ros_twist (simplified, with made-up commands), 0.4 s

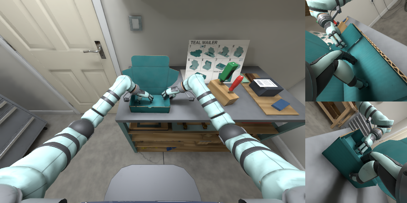R 552 -98 38, 17 13 -98, 6 99 14, 17, tips 13 28 103, 17 57 105, 3 58 105. L 537 50 15, 2 -1 -100, -15 99 -1, 63, tips 12 -2 104, 17 -77 105, 4 -78 105. Base. Head 0 46. Camera 118 0 544, 63 0 -78, 0 -100 0

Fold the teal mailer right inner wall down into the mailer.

right_twist: {linear: {x: -0.005, y: -0.002, z: 0.000}, angular: {x: 0.00, y: 0.00, z: 0.00}}
right_gripper: {position: 0.001}
right_thumb: {thumb_x: -0.001, thumb_y: -0.019, thumb_z: 0.008}
right_index: {index_x: 0.001, index_y: 0.008, index_z: 0.003}
right_middle: {middle_x: 0.002, middle_y: 0.003, middle_z: 0.001}
left_twist: {linear: {x: -0.003, y: 0.006, z: -0.018}, angular: {x: 0.02, y: 0.04, z: 0.00}}
left_gripper: {position: 0.063}
left_thumb: {thumb_x: 0.000, thumb_y: 0.000, thumb_z: 0.000}
left_index: {index_x: 0.000, index_y: 0.000, index_z: 0.000}
left_middle: {middle_x: 0.000, middle_y: 0.000, middle_z: 0.000}
cmd_vel: {linear: {x: 0.000, y: 0.000}, angular: {z: 0.000}}
head: {pan: 0.00, tilt: 0.00}
